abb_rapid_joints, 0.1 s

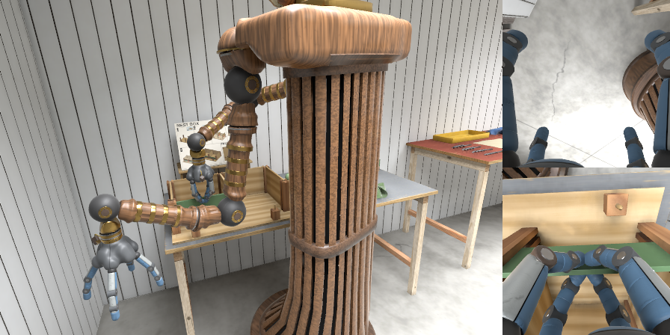R joints -12 82 -111 92 79 -70 87, 433 270 157, 1 -1 -100, 93 36 1, 8, tips 0 -14 177, 12 -3 176, -2 14 177, -14 3 177. L joints 84 6 -4 108 1 -114 73, 160 721 78, 0 0 -100, 89 -45 0, 195, tips 0 110 179, 110 0 179, 0 -110 179, -110 0 179. Torso joints 456. Base. Camera -696 828 683, 76 -58 -30, -62 -78 -7
T_ROB_R: MoveAbsJ [-12.2,81.6,-111.2,92.0,79.3,-69.8,86.6], vmax, fine, tool0;
T_ROB_R: g_MoveTo 8.0;
T_ROB_R: Set_thumb [0.0,-13.9,176.6];
T_ROB_R: Set_index [11.8,-3.3,175.6];
T_ROB_R: Set_middle [-1.8,13.6,176.7];
T_ROB_R: Set_ring [-13.5,2.9,176.9];
T_ROB_L: MoveAbsJ [84.1,6.1,-3.6,107.8,0.5,-113.7,72.7], vmax, fine, tool0;
T_ROB_L: g_MoveTo 195.4;
T_ROB_L: Set_thumb [0.0,109.7,178.9];
T_ROB_L: Set_index [109.8,0.0,178.8];
T_ROB_L: Set_middle [0.0,-109.8,178.8];
T_ROB_L: Set_ring [-109.8,0.0,178.8];
Set_torso [456.3];
Set_base [0.0,0.0,0.0];

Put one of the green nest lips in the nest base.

T_ROB_R: MoveAbsJ [-12.2,81.2,-111.4,91.7,79.0,-69.6,86.4], vmax, fine, tool0;
T_ROB_R: g_MoveTo 0.0;
T_ROB_R: Set_thumb [-8.0,14.1,156.5];
T_ROB_R: Set_index [-18.8,19.8,150.1];
T_ROB_R: Set_middle [18.1,-25.4,141.8];
T_ROB_R: Set_ring [26.0,-18.3,142.0];
Set_base [0.0,0.1,0.0];
